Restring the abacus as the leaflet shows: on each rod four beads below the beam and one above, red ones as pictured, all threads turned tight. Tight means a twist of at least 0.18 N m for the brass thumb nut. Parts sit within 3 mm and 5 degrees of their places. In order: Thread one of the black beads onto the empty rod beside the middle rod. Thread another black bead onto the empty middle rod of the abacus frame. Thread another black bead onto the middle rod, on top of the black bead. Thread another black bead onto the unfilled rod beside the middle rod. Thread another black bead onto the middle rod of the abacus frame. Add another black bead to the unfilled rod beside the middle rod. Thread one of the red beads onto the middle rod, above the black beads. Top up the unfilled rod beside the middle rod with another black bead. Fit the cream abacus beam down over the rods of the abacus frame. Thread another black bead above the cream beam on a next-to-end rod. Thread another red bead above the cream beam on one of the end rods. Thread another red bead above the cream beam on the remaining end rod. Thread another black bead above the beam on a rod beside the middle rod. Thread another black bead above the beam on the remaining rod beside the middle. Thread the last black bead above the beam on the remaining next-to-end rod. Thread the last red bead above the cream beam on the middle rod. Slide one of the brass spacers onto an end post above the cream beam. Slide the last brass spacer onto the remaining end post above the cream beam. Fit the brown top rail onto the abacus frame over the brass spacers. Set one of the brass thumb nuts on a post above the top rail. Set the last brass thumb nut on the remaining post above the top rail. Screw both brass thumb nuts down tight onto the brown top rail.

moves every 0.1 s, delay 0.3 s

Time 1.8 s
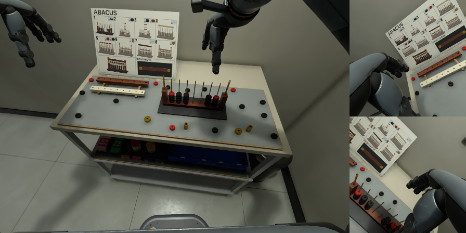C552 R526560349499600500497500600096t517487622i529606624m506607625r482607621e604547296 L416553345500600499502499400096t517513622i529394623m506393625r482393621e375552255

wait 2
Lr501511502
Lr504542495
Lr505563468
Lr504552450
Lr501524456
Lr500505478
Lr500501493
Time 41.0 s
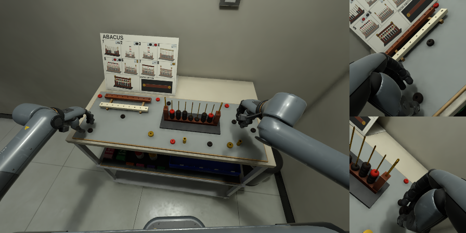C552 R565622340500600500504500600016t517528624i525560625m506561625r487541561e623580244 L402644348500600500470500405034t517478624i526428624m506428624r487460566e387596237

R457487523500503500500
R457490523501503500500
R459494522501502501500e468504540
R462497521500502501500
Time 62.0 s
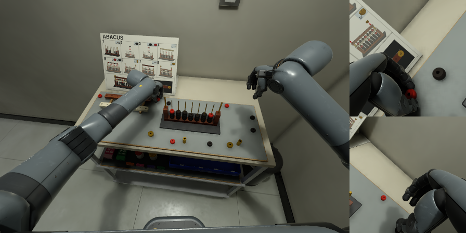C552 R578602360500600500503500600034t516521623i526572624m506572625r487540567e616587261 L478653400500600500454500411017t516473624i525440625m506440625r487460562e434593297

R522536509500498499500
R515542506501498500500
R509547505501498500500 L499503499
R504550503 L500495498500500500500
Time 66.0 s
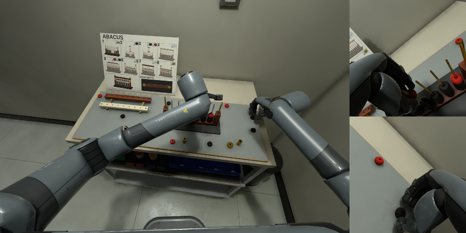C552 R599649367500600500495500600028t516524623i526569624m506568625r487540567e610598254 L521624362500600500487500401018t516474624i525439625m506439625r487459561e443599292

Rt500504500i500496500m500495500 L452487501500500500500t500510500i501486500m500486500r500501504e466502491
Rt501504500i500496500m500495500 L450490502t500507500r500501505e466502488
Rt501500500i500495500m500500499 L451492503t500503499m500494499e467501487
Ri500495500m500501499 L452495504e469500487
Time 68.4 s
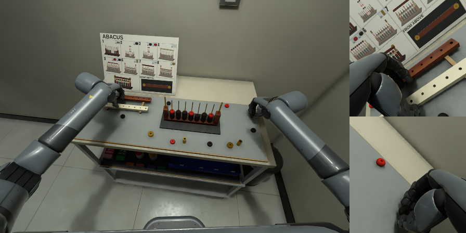C552 R596647368500600500496500600017t516527624i525560624m506560625r487541562e610598255 L431642384500600500487500401043t516483623i526424625m506424624r487460567e403598274

R462472503500503500500
R461474501500503500500
R459475499
R459478497499502500500
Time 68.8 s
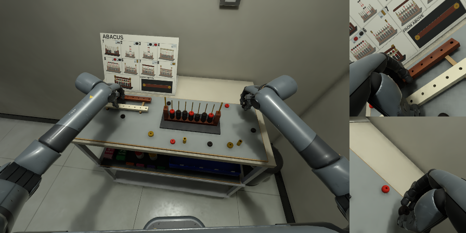C552 R583635371500600500500500600017t516527624i525560624m506560625r487541562e608598262 L432642384500600500487500401043t516483623i526424625m506424624r487460567e403598274

R459480495499503500500m500496498r500500499
R457482492500503500500
R456483490500503500500
R456485488500503500500
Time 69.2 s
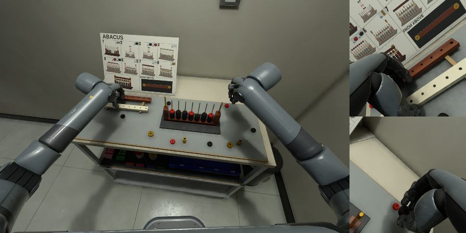C552 R564623371500600500504500600017t516527624i525560624m506560625r487541562e602599270 L432642384500600500487500401043t516483623i526424625m506424624r487460567e403598274

R456487486500502500500e482502516
R457490485500502501500e481502515
R461492486500502500500e480503513
R472497489500502500500e485503509
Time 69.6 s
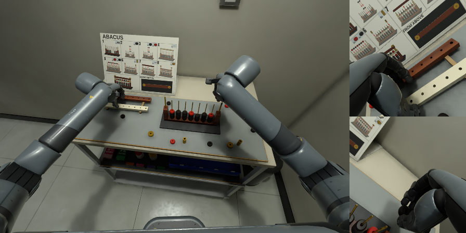C552 R545615367500600500509500600017t516527624i525560624m506559625r487541561e594601277 L432642384500600500487500401043t516483623i526424625m506424624r487460567e403598274

R485502494
R494503497
hold
hold
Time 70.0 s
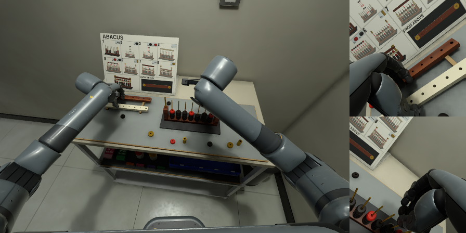C552 R529612361500600501513499599017t516527624i525560624m506559625r487541561e587602282 L432642384500600500487500401043t516483623i526424625m506424624r487460567e403598274

hold
R501504502
R502509503
R501512502
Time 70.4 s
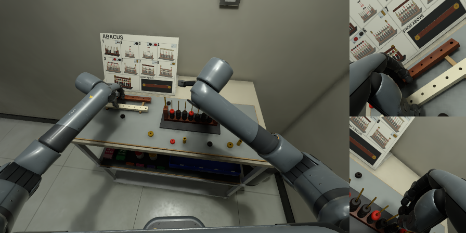C552 R527613361500600500513500599017t516527624i525560624m506559625r487541561e586603282 L431642384500600500487500401043t516483623i526424625m506424624r487460567e403598274

R500512500
R500514500
R500518500
R500519500
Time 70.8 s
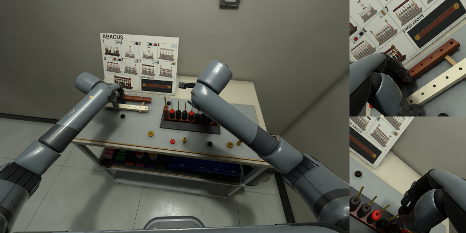C552 R527616361500600500513500599017t516527624i525560624m506559625r487541561e586603281 L432642384500600500487500401043t516483623i526424625m506424624r487460567e403598274

R500518500
R500511499
hold
R500500500
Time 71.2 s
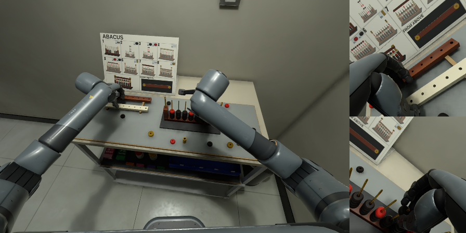C552 R527623362500600500513500599017t516527624i525560624m506559625r487541561e587605279 L432642384500600500487500401043t516483623i526424625m506424624r487460567e403598274

Rt499506499i500499500
Rt499504499m500497499 L500501500t500498500i500504499m500502500
R500499500t500501500m500499500 L500506499500501500500t500496500i499506499m500504500
R500497500t501499500i500501500m500501500 L500512499500502500500m500504501
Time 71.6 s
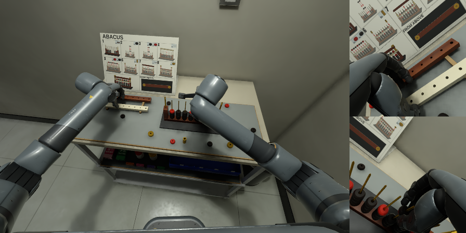C552 R527626361500600500513500599017t516527624i525560624m506559625r487541561e587606277 L432642384500600500487500401043t516483623i526424625m506424624r487460567e403598274

R501490499t501499500 L500516499t500496500i500504500m500504500
R504482499t500498500i500503500m500502500 L500516500t500497500i500503500m500505500
R516477497499499500500t500498500i500503500m500503500 L501512500t500497501i500503501m500506500
R529476494499498500500t500494500i501508500m500510500r500500502 L501507499t500497500i500503500m500505500
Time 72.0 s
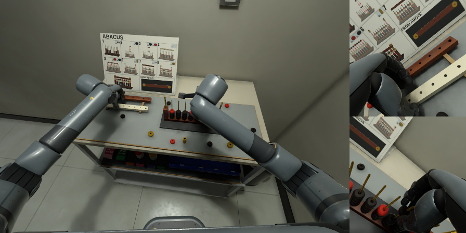C552 R528625361500600500513500599018t516526624i525561625m506560625r487541561e587606278 L431645384500600500486500401036t516480623i526429624m506427625r487460567e403599273

R541480492500498500500i501509500m500510500r500499504e527491485 Lt500496500i500504500m500505500
R548483491500498500500t500498500r500499505 L500500499t500495500i499505500m500500499
R550484490500498500500 Lm500499500
R550485490500497500500r500500502 Lt500499500i500501500m500501500
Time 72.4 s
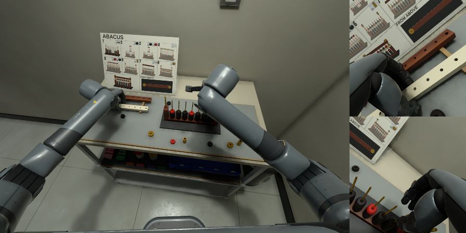C552 R534617360500600500511500599025t516523624i525565625m506564625r487541561e591604277 L432650384500600500486500401028t516476624i525432625m506433625r487460567e405600273

R548487491 Lt501490497i500504498m500507498r500500499
R547489491499498500500 Lt502481494i499509497m500511496r500500497
R545493492500497499500 Lt503474491i499513496m500513495
R541498492500497499500 L500498500t503476492r500500497
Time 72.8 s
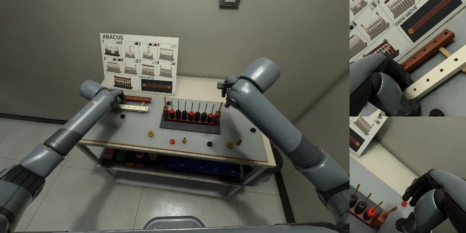C552 R555610356500600500508500600034t516521624i526572625m506572625r487540566e603600266 L432650384500600500486500401024t516475624i525435625m506433625r487460567e405600273

R536504493 L501491500t503476492i499513496m500513495r500500497
R532509494500498500500 L504481500r500500497
R529515495500498500500 L514473500r500500497
R526520495500498500500 L525469500
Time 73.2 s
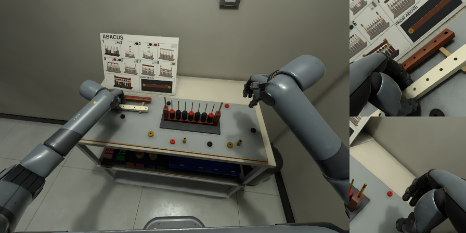C552 R575607352500600500504500600034t516521624i526572625m506572625r487540566e611598255 L432650383500600500486500401020t517472623i525435624m506436624r487460563e405600273

R521526496500498500500 L536469500t503475492r500499497e506495512
R517531497500498500500 L543470500
R513536498500498500500 L544472499
R509541498 L545472499r500499499
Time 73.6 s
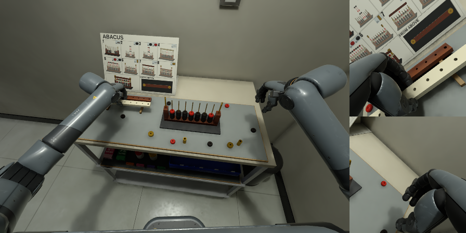C552 R588613350500600500500500600034t516521624i526572625m506572625r487540566e613598246 L437640384500600500486500401020t517473623i525436624m506436624r487460560e405599275

R505544499500499499500 L545473498
R502545499500498499500 L546474497
R501535499 L545476495500499500500
R500523500 L545479492
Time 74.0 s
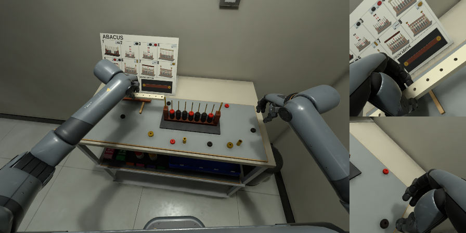C552 R593628349499600500498500600034t516521624i526572625m506572625r487540566e611600239 L456628383500600500486500401020t517472623i525436624m506436624r487459558e410598281

R499512500 L544481489
L544483487
L545486485
L544488483e521497510
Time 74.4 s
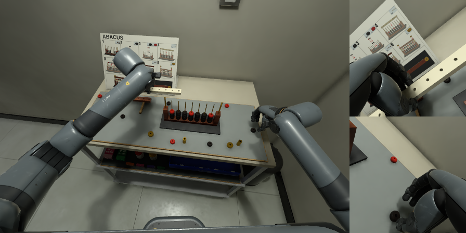C552 R594644349500600500496500600034t516521624i526572625m506572625r487540566e608604237 L476617381500600500487500401020t517472623i525436624m506436624r487458557e419597288

L544491480e521498509
R500500500500499500500 L544493478e523499506
L542496476
L538497477
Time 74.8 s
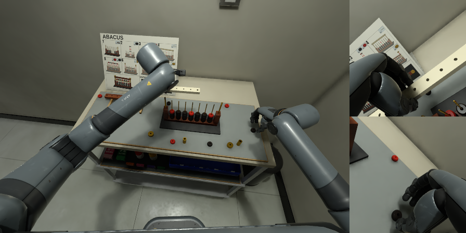C552 R594645349500600500496500600034t516521624i526572625m506572625r487540566e607604237 L495611375500600500487500401020t517472623i525436624m506436624r487458557e429596293

L527502482
L515505490
L506504496
hold
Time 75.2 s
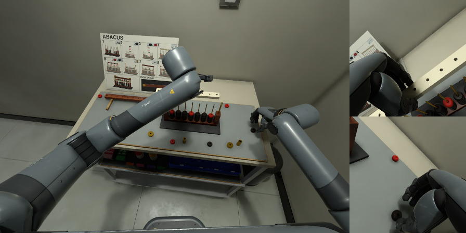C552 R594645349500600500495500600034t516521624i526572625m506572625r487540566e607604237 L513609365500600500487500401020t517472623i525436624m506436624r487458557e439596295

hold
hold
L500503501500501499500
L500505502500503499500
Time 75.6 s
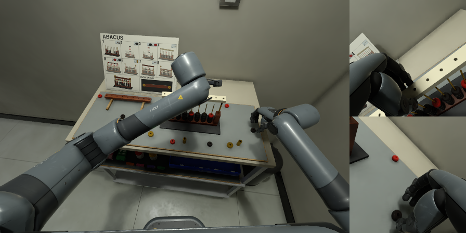C552 R594645349500600500495500600034t516521624i526572625m506572625r487540566e608604237 L517610362500600500487500401020t517472623i525436624m506436624r487458557e442597295

L499505501
L499503500
hold
L500500500
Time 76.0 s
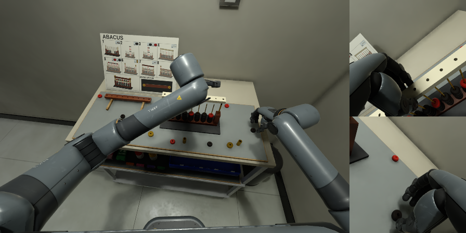C552 R594645349500600500495500600034t516521624i526572625m506572625r487540566e607604237 L517611362501600500485500401020t517472623i525436624m506436624r487458557e441597294

hold
hold
L500501500501500499500
L500502500
L500504499501501500500
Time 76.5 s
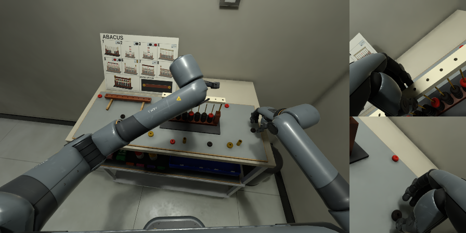C552 R594645349500600500495500600034t516521624i526572625m506572625r487540566e607604237 L517612363501600500484500401020t517472623i525436624m506436624r487458557e441597294

L500506499
L500508500
L500510500
L500511500
